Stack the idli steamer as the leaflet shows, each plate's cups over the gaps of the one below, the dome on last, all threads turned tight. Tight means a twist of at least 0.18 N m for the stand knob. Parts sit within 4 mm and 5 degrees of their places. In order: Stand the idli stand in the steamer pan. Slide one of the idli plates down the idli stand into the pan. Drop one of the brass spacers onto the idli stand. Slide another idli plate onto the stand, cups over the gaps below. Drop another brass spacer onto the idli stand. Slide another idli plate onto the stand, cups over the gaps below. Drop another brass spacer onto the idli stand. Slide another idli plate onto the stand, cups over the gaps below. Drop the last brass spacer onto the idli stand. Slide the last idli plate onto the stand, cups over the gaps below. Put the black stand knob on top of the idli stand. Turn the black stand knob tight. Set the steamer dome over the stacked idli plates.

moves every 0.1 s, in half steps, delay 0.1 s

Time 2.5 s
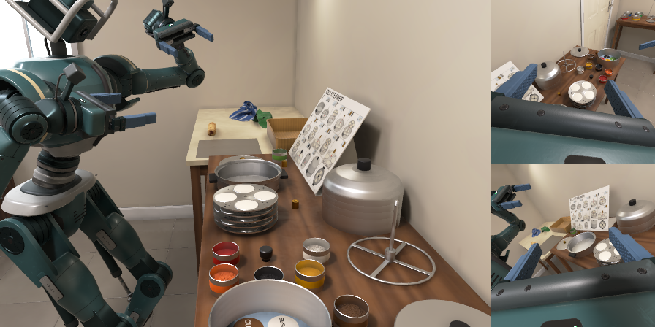C520 R444538444564506576574522436110e364595399 L465514527562530427422530446110e448543624

hold
B501498502
B502494508
B504488517
B506482525
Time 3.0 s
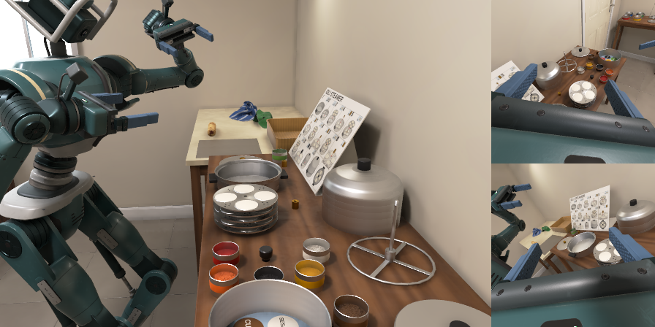C520 R446538444562506578575522438110e367595396 L465514527564530429423530444110e445543624

B508477533
B509473538
B511469542
B512467546
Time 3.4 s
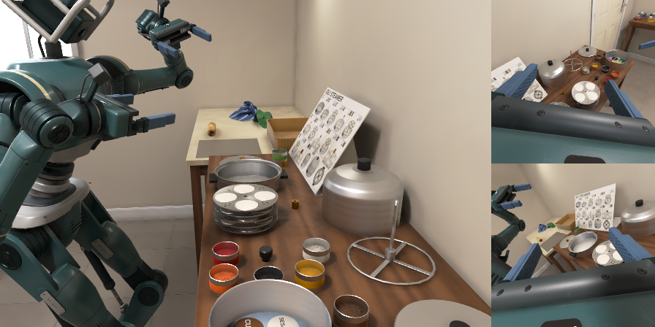C520 R455538440553506584582522447110e382595384 L465514526571530437430530435110e434543619

B512466548
B512466548
B512467546
B512469543
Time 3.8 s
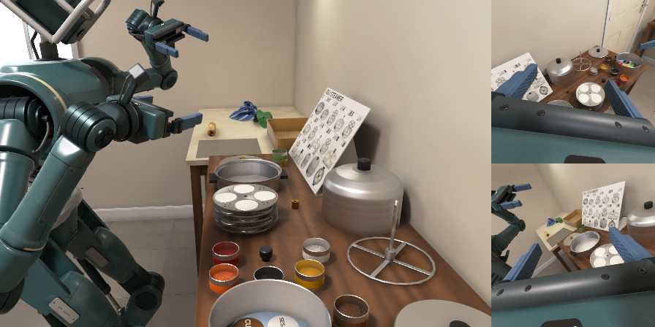C520 R468538438540506591589522460110e404595372 L465514523580530448440530426110e420543612

B510473539
B508477533
B506481527
B505486519
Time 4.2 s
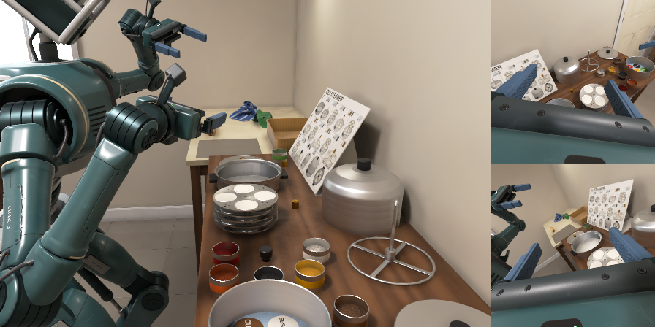C520 R477538437530506595593522469110e420595365 L465514522585530457449530420110e411543605

B503492511
hold
hold
hold
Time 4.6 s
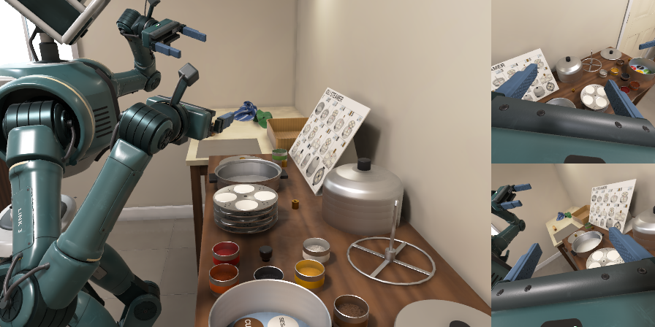C520 R479538437528506596593522471110e423595363 L465514522586530458450530419110e410543604

hold
hold
R500506500 L500506500
R500518500e500518500 L500518500e500518500
R500532500e503532498 L500532500e502534499
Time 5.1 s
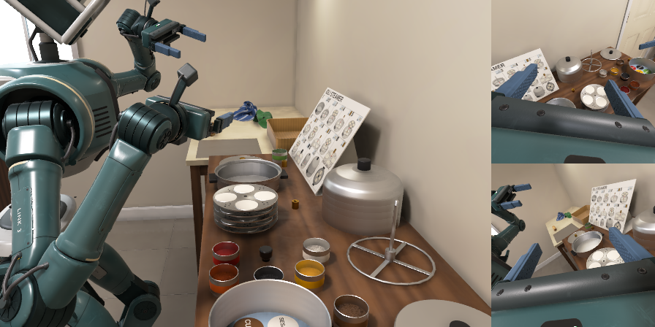C520 R479539437528506596593522471110e423596364 L465515522586530458450531419110e410544604

R500542500e502542499 L500542500e500544500
R500550500e493548504 L500550500e494548501
R500550500e494548506 L500550500e492546502
R500544500e498542501 L500544500e498542501
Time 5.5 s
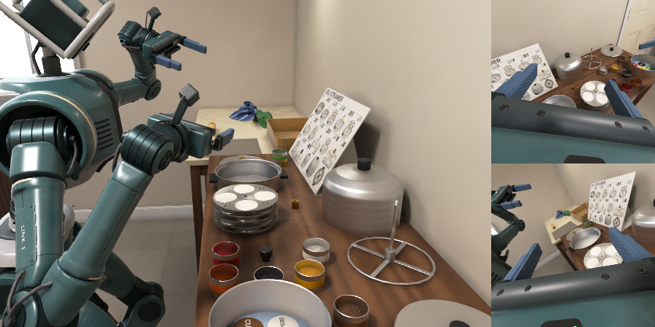C520 R479549437528506596593522471110e422607364 L465525522586530458450530419110e409554604

R500538500e502538499 L500538500e502540499
R500538500e502538499 L500538500e502538499
R500540500e500538500 L500540500e500540500
R500540500e500540500 L500540500e498540501
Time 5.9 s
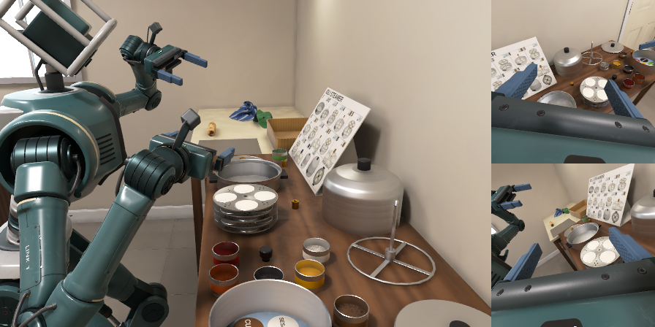C520 R479558437528506596593522471110e422616364 L465534522586530458450530419110e409563604

R500536500e502538499 L500538500e500538500
R500536500e502536499 L500536500e502538499
R500534500e503534496 L500534500e503536498
R500526500e509528492 L500524500e510530497
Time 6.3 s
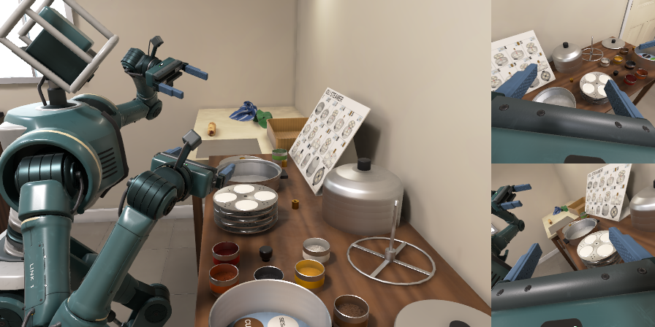C520 R479567437528506596593522471110e422624364 L465542522586530458450530419110e409572604

L500512500
hold
hold
hold
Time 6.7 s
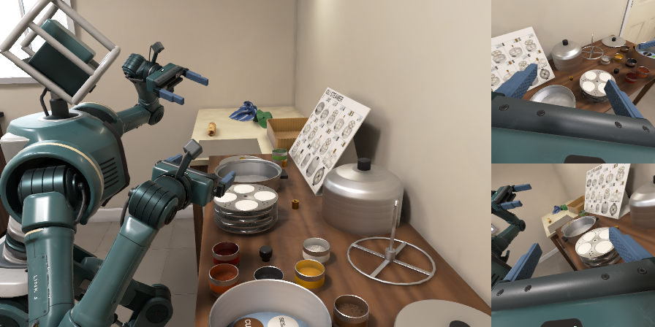C520 R479569437528506596593522471110e423625363 L465545522586530458450530419110e410574604

hold
R512504500498504501489 L506504515499496503500
R525504500496510505479 L513510532496490505500
R544506501493520508500 L524520555493480508500
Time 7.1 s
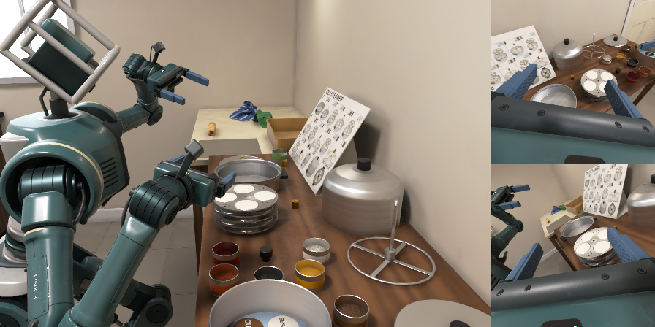C520 R481569437532508595592523467097e424624362 L467546525587531461452528417110e407575605

R559508499491528509482 L532528574492472511500
R568510499490530510500 L536530585492470514500
R572512498491532512488 L539532590490468515500
R574512497491532512500 L538534593490468515500
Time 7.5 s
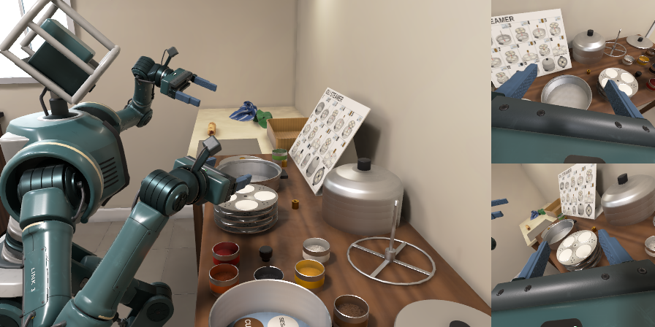C520 R496571437550518584580527446070e427613355 L474552543590538479470519406110e396577607

R574512497489532513487 L538534593490468515500
R572510498489532513500 L538532591492468514500
R573510496489534513487 L538534591493466516500
R572512494488534511500 L535534591491466517500
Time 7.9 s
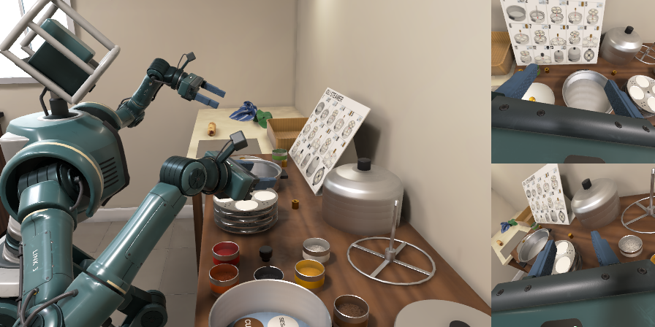C520 R512573437567530568562529427048e435597350 L483560564588547498493510401110e391577608

R570512495488532511488 L537534590490468515500
R571510497491532512500 L537534590490468515500
R570508498491534512500 L534534589492468514500
R570508498488534511500 L533532587492468514500
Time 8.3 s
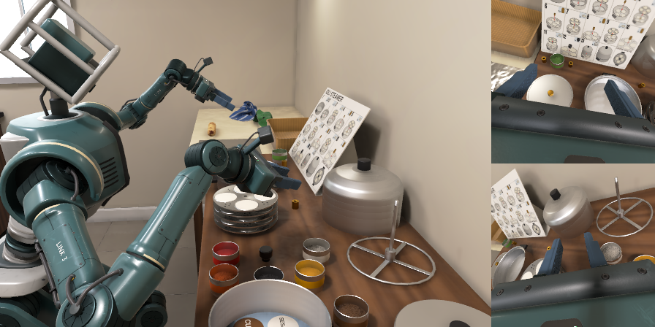C520 R528576436578541547539527412036e451598360 L490567584580557515517503401110e394579607

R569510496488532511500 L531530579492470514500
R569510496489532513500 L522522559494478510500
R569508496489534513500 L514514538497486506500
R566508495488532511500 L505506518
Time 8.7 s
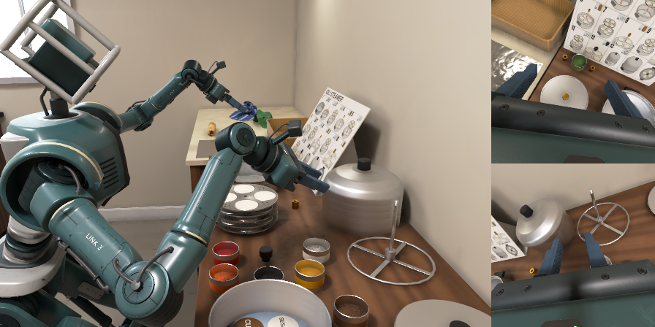C520 R544578435582552523513522403036e466596374 L495573598572565526533500406110e399581606

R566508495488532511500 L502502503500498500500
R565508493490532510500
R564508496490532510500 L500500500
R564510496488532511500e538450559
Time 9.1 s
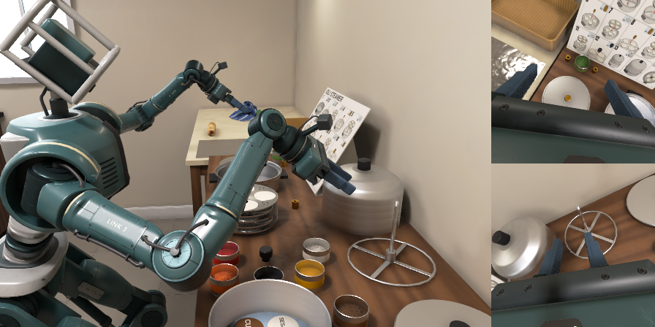C520 R558580434580561498487514402036e476590388 L495573598571565526534501406110e400581606

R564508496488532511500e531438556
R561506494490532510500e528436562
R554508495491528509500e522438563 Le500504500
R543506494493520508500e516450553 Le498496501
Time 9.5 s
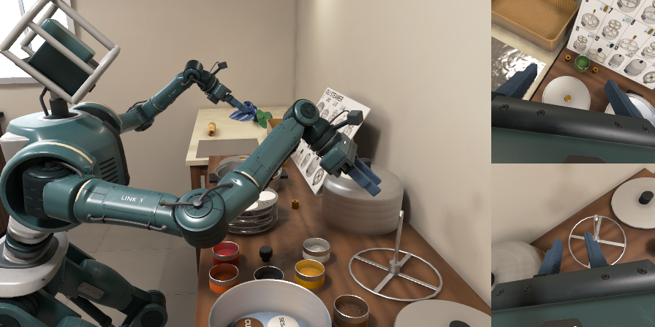C520 R572582434571566475463504407036e482576402 L495573599572565526534501406110e400581606

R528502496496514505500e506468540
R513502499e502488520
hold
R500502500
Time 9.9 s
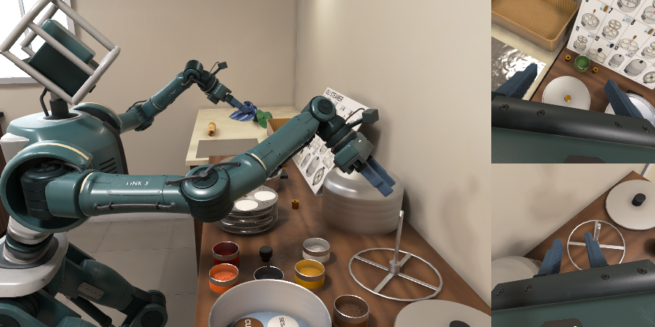C520 R576582433567567469458501409036e483572408 L495573598572565526534501406110e399581606

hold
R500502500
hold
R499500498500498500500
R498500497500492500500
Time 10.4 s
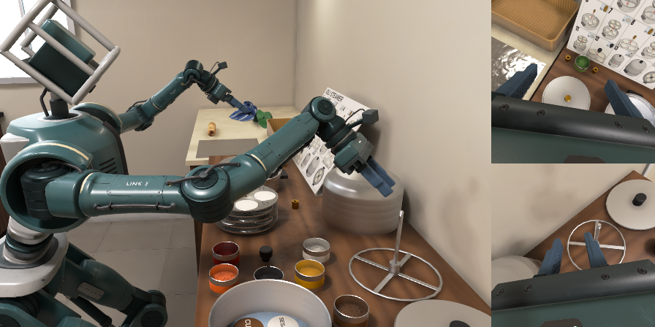C520 R576582433567567470458501409036e483572407 L495573598572565526534500406110e399581606

R498502492501484497500e494498460
R497502486501478497500e486500442
R494500481500472496500
R492502482502466495500
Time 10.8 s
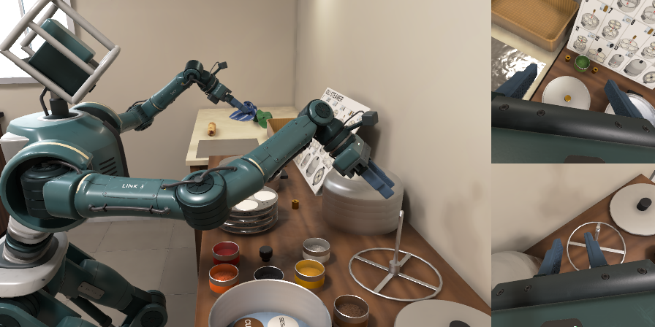C520 R575582431572566479470502404036e480573396 L495573598572565526534500406110e399581606

R492502482503466496500
R490502483501468497500
R493502483500466496500
R495502482500466496500
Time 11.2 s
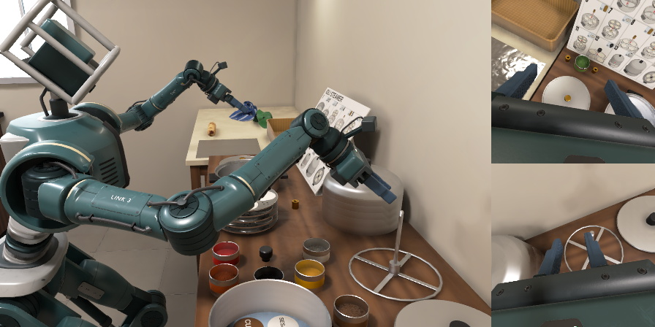C520 R573582427578563499496503400036e475577383 L495573598572565526534500406110e399581606

R498500480500466496500
R500502479502466495500
R500502479503466496500
R502502478501466497500
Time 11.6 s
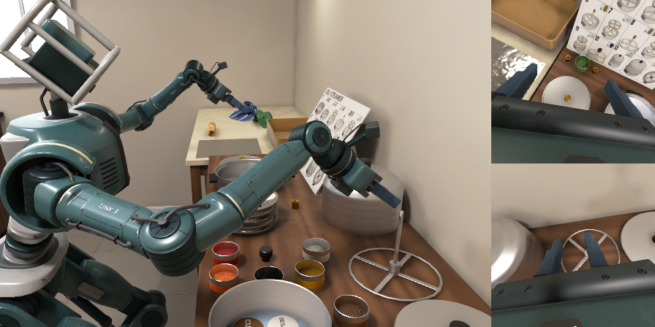C520 R572582422578559519522503402036e470579375 L495573598572565526534500406110e399581606

R501500481500468496500
R501502481500470496500
R500500484500474496500
R500498488500482496500
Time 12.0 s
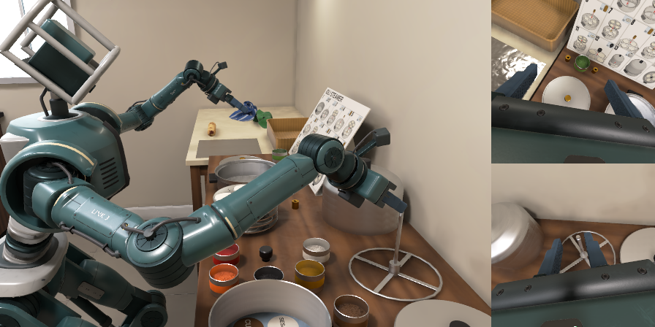C520 R573582418574557537544502410036e468580372 L495573598572565526534500406110e399581606

R499500494501490497500
hold
hold
hold
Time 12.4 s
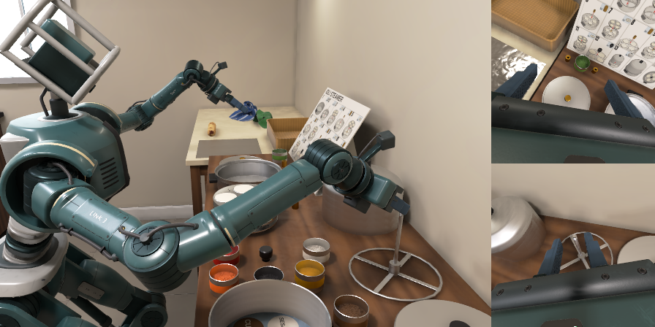C520 R572582417572555542550501413036e467581371 L495573598572565526534500406110e399580606

R506514503
R513528507498500501500
R519548510
R525560511
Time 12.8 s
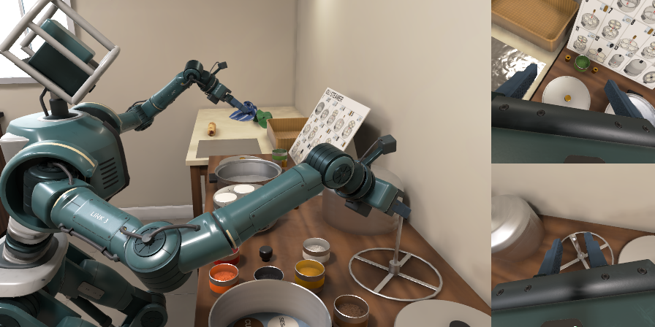C520 R574586418572556542550501413036e469582373 L495573598572565526534500406110e399580606

R525558511
R522544511
R516526507
R508514507
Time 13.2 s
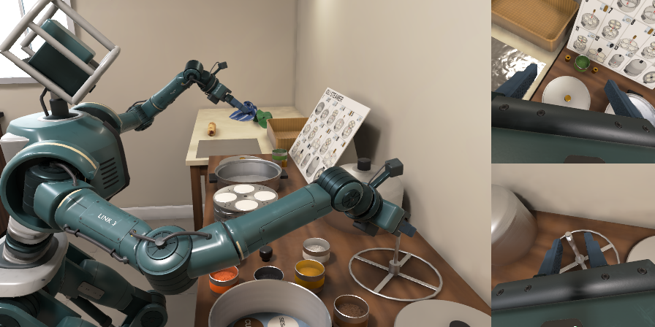C520 R580597420572556542550501413036e471586377 L495573598572565526534500406110e399580606

hold
hold
hold
R502498499500500500464
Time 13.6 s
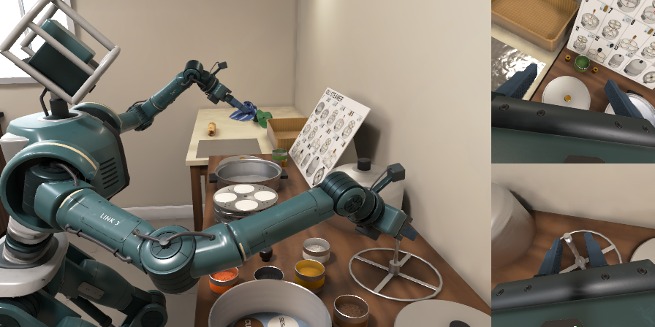C520 R580598421572556542550501413036e471586378 L495573598572565526534500406110e399581606

hold
hold
hold
hold
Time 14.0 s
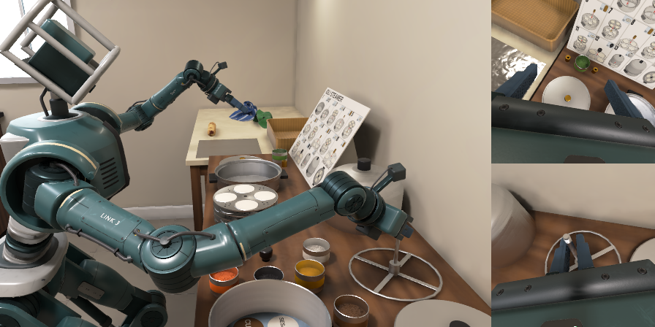C520 R580598421572556542550501413008e471586378 L495573598572565526534500406110e399581606

R499498498
R497490499
R495478503
R483460514
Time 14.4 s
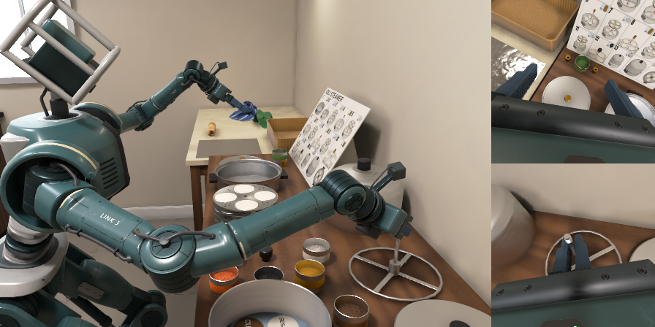C520 R580597421572556542550501413008e471586378 L496573598571565526534501406110e399581606

R467444528
R451438539
R440436548500498500500
R434436553
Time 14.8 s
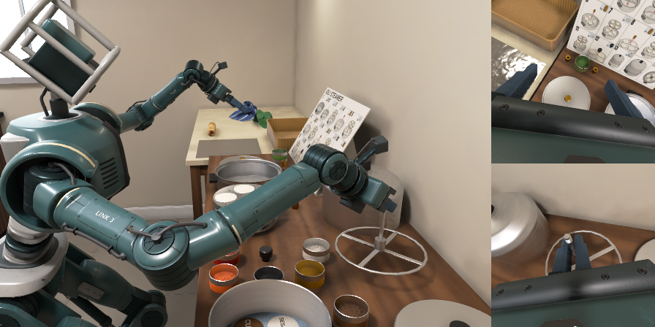C520 R570583429571556542550500414008e469581374 L496573598572565526534501406110e399581606

R432434554
R434436553
R434436553502498499500
R436440557500496500500
